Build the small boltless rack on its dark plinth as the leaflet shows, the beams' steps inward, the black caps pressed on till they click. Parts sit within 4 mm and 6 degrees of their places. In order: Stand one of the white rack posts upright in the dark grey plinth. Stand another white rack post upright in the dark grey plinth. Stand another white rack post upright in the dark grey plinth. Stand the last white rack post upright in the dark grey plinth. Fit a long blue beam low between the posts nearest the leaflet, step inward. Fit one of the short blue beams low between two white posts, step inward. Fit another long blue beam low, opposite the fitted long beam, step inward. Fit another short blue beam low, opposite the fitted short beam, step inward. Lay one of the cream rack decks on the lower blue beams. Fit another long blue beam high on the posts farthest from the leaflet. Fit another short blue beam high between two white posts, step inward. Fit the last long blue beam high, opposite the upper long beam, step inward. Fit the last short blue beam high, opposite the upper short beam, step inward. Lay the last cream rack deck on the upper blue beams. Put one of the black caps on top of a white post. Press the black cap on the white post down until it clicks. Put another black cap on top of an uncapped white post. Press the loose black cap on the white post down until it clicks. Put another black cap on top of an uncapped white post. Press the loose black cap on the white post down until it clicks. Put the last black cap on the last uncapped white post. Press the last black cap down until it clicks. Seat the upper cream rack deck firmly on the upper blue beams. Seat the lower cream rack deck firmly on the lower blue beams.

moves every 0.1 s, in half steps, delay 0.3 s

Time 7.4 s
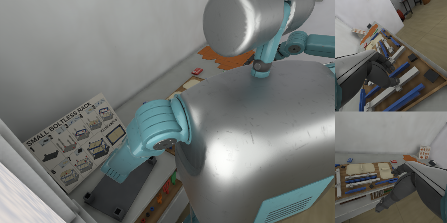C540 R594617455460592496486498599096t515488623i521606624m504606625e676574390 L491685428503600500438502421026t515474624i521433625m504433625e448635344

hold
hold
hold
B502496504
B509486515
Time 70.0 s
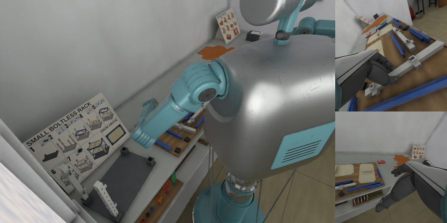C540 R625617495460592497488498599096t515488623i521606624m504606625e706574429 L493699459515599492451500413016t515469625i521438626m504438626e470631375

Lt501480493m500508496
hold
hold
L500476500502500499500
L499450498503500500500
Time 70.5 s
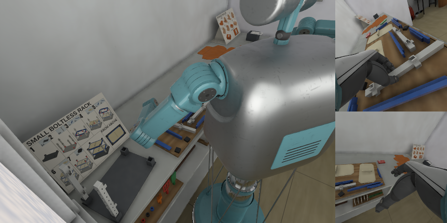C540 R625617495460592497488498599096t515488623i521606624m504606625e706574429 L493699459515599492451500413015t515468625i522439626m504439626e470631375

L499440496509496506500
L503446490515494511500
L512456489524492517500
L519462489527490520500
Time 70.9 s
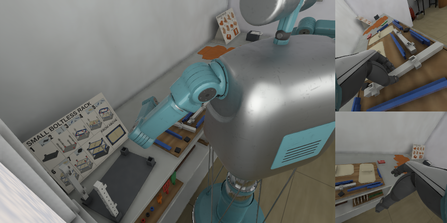C540 R625617495460592497488498599096t515488623i521606624m504606625e706574429 L492692459514599493452501413015t515468625i522439626m505439626e467628372

L508454477528490522500
L491440463527490525500e503488422
L471430449525490529500
L458428441524490530500
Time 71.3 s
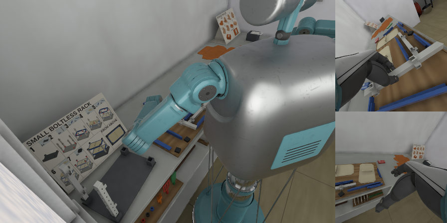C540 R625617495460592497488498599096t515488623i521606624m504606625e706574429 L495683457501599511457510410015t515468625i522438626m505439626e466627360

L447430439522490531500
L441436437519490533500
L433442437517490534500
L427446439515492536500
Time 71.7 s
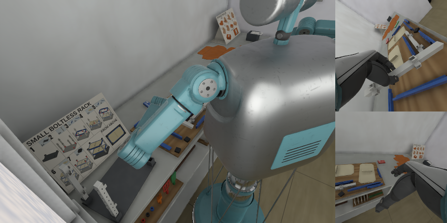C540 R625617495460592497488498599096t515488623i521606624m504606625e706574429 L487669447480594528460518410015t515468625i522438626m505439626e466619341

L421454441513492535500
L417462441514492537500
L415468442512492538500
L415474445511492539500
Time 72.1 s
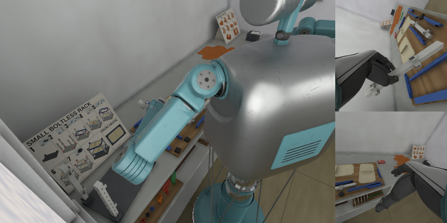C540 R625617495460592497488498599096t515488623i521606624m504606625e706574429 L472656434456582537461520410015t515468625i522438626m505439626e471609323

L418482450508494539500
L422490452508496539500
L430492454506496540500
L438494453506496540500
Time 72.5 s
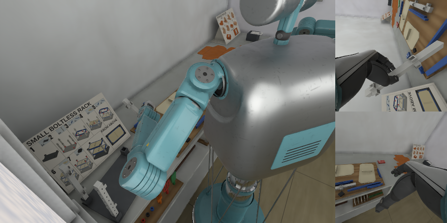C540 R625617495460592497488498599096t515488623i521606624m504606625e706574429 L452648422432561541460516410015t515468625i522438626m505439626e482604311

L449494455503498539500
L458498458502500538500
L471510469503502535500
L481526479501502529500
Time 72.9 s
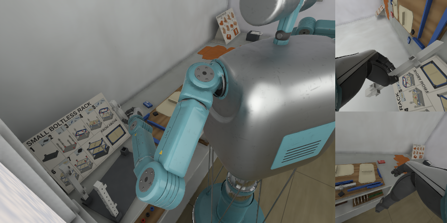C540 R625617495460592497488498599096t515488623i521606624m504606625e706574429 L439646413419541542458510410015t515468625i522438626m505439626e493608307

L490532490499502520500
L495530496500500510500
L496522498501500504500
L499512498
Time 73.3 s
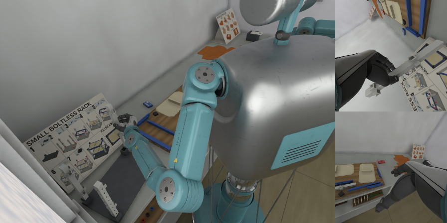C540 R625617495460592497488498599096t515488623i521606624m504606625e706574429 L433648407412521543456500410015t515468625i522438626m505439626e503616309

L500506500t499497500i499501500m499501500
Lt499495500i498502500m499501499
Lt499493499i498503499m499502498
Lt499489497i498505498m500503497
